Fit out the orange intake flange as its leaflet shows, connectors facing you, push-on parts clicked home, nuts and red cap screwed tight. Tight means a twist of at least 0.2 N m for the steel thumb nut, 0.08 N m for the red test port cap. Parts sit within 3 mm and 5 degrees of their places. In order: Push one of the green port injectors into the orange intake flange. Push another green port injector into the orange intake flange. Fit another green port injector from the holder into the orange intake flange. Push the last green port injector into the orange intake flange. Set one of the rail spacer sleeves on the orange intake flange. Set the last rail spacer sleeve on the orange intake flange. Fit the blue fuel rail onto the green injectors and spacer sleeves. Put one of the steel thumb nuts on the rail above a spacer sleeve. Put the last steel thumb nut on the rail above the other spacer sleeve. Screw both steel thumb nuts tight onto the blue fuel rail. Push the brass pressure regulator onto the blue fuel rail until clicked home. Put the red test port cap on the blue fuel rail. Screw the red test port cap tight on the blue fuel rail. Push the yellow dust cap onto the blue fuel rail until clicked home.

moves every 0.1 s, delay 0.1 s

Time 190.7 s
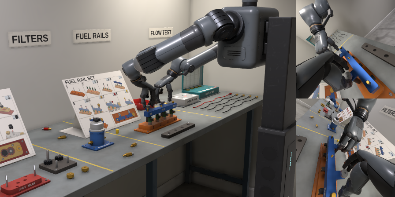C513 R522614724502600499405501468054t506499622i526570624m506570624r487540566e623535759 L500612699500600500429499429030t517477624i526430625m506431624r487460567e501545600

R498500495t510522501 Lt500497499
L499500498t500499499
R500500501500498500500 L500500500500499500500
R501501502500487500500 L501501501500488500500
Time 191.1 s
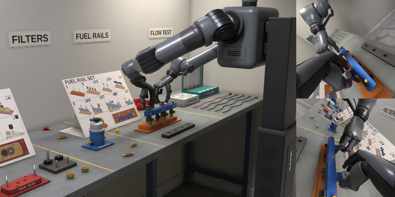C513 R521614722502600500406502467031t516522624i526570624m506570624r487540566e622535759 L499612698500600500430500429029t517476623i526430625m506431624r487460567e501545599

R502502502500475499500 L500502500500475500500e502498481
R501501501500469499500t500501500m500499500 L499503497500468500500i500502500m500501500
R499500500500467500500t500504500i500496500m500495500 L499502497500466500500t500496500i499506500m500505500
R501500500500465500500t500505500e485515492 L501501500500465500500
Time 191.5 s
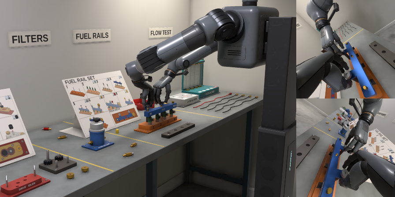C513 R522615723502600500420502439029t517524624i526570624m506570624r487540566e615526760 L499613698499600499456499410029t517476623i526431625m506431624r487460567e502544592

R502499501499466500500t500505500i500496500m500495500 L501500501501466500500i500501499m500505500
R502500501499478500500t500499500i500496500m500495500 L500500501501479500500t500497500i500500499m500505500
Rt500498500i500496500m500499500 Lt500497500m500505500
Rt501509498i500497499m500496498 L500500499500499500500t500500501m500499500
